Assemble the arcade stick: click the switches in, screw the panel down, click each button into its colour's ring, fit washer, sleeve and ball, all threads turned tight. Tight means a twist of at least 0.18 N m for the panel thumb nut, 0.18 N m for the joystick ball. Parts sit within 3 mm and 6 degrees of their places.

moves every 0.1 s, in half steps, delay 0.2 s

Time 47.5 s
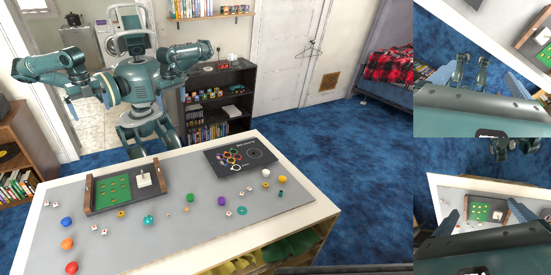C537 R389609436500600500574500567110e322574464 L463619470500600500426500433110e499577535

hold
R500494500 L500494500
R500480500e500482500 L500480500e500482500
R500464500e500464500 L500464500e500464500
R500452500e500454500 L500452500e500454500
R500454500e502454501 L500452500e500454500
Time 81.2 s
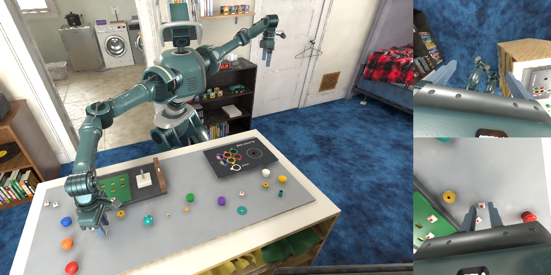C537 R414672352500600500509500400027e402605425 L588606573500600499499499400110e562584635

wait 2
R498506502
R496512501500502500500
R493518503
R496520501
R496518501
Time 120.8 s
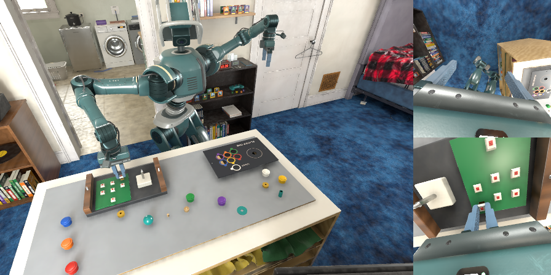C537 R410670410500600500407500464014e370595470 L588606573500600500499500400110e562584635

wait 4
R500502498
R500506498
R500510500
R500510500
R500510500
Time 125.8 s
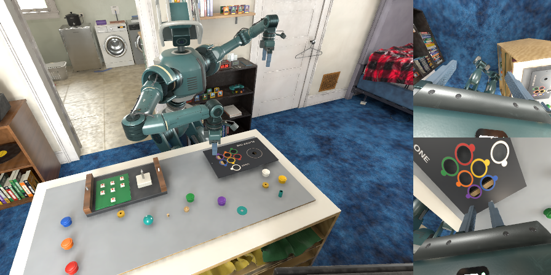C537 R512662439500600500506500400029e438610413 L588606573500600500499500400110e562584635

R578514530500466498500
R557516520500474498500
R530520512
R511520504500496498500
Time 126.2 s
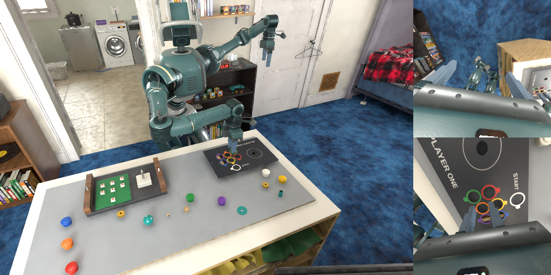C537 R531665446500600500532500405029e461614415 L588606573500600500499500400110e562584635

hold
hold
hold
hold
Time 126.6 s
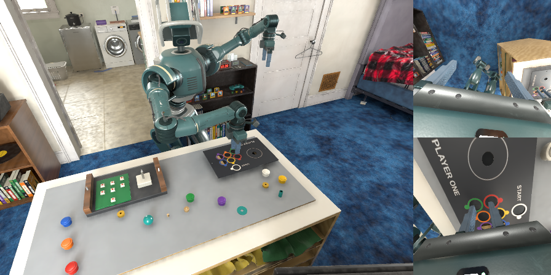C537 R534668447500600500536500407029e465616416 L588606573500600500499500400110e562584635

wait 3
R500508498
R503516496
R503522496500498502500
R502526498
R500522498500500500500
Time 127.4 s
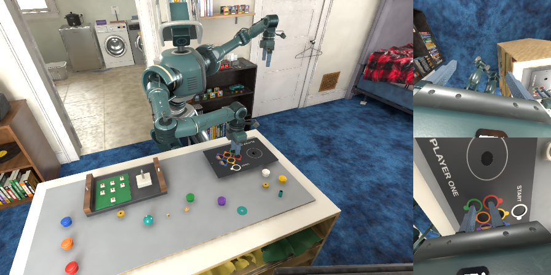C537 R534669446501600500536500407029e464617416 L588606573500600500499500400110e562584635

R500514500
R500506500
hold
hold
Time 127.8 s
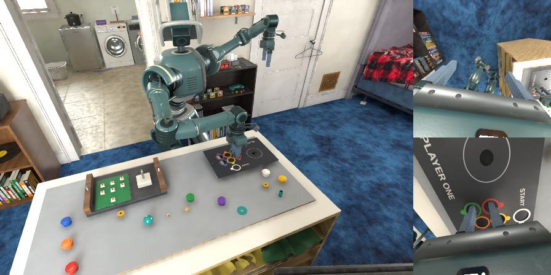C537 R534674446500600500536500407029e465618417 L588606573500600500499500400110e562584635

R498500500500500500471
hold
hold
hold
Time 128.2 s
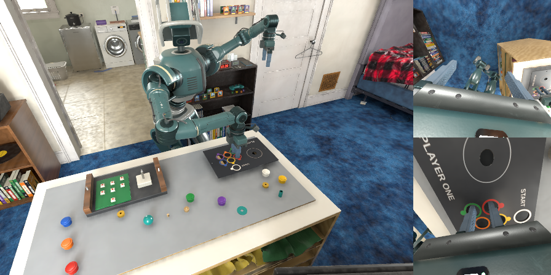C537 R534674446500600500536500407024e465618417 L588606573500600500499500400110e562584635

hold
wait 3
R500484500
R494468497
R470456488
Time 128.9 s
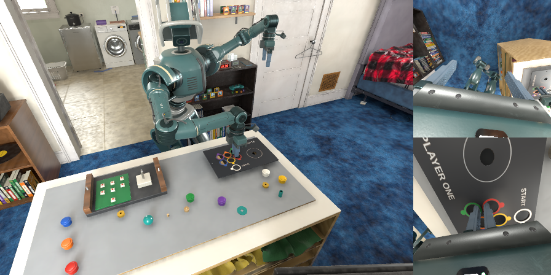C537 R534674446500600500536500407009e464618417 L588606573500600500499500400110e562584635

R437454479
R412456470
R400462466
R398466466
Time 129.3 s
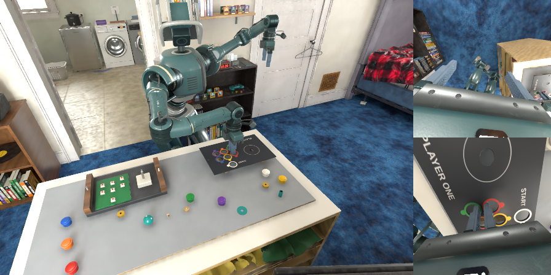C537 R528666444500600500536500407009e458615415 L588606573500600500499500400110e562584635

R397466465
R397466465
R397466465
R397466465
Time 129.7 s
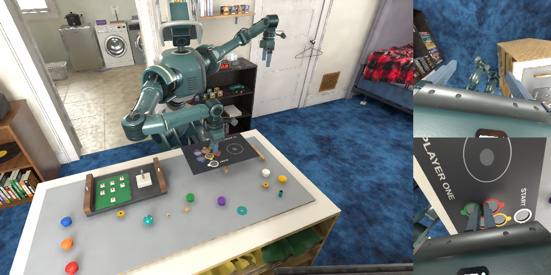C537 R509660438500600500536500407009e435610413 L588606573500600499499500400110e562584635

R397468463
R395476463
R393484463
R393492463498502500500e398476579
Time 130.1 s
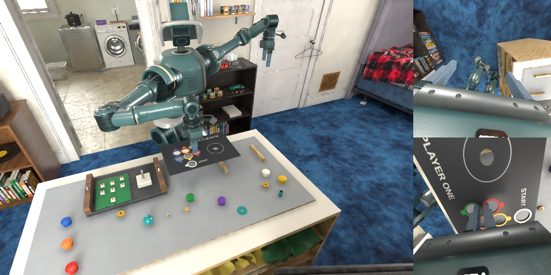C537 R485652429500600500536500407009e410603421 L588606573500600500499500400110e562584635

R395496463e410486583
R393498463
R393498463
R393498463
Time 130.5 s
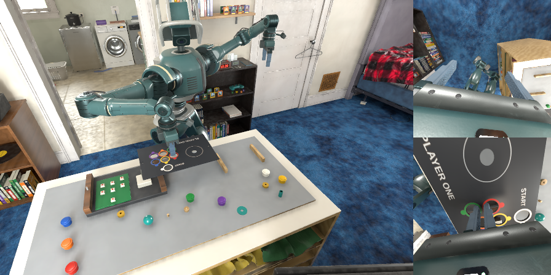C537 R462651422500600500536500407009e388598437 L588606573500600500498500400110e562583635

R393498463
R393500463498500502500e465498569
R393500463
R395506463
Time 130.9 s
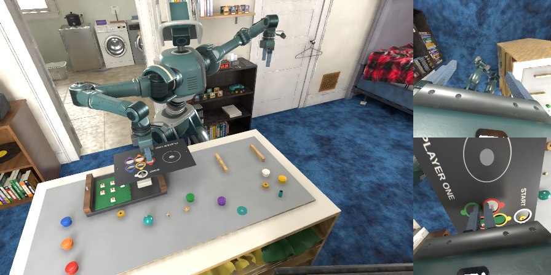C537 R439651414500600501536500407009e376595455 L588606573500600500499500400110e562583635

R402514466
R431536475
R460552487e497516508
R485548493
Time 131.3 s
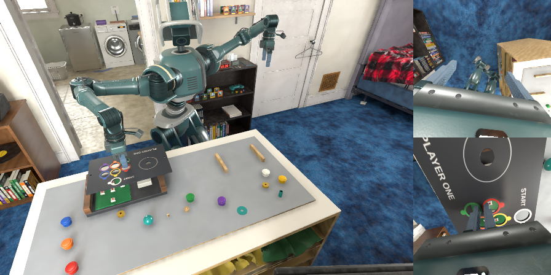C537 R417652406500600500536500407009e371595466 L588606573500600500499500400110e562583635

R496532497
R502516500
hold
hold
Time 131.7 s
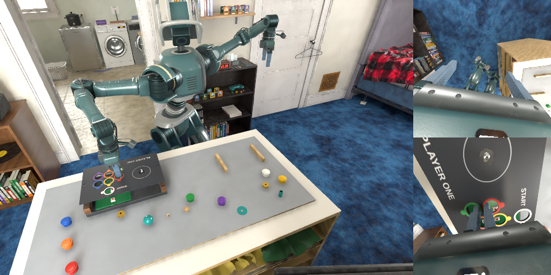C537 R412662404500600500536500407009e370598467 L588606573500600500499500400110e562583635

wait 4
R500500500
R500506502
R500510502
R500510500
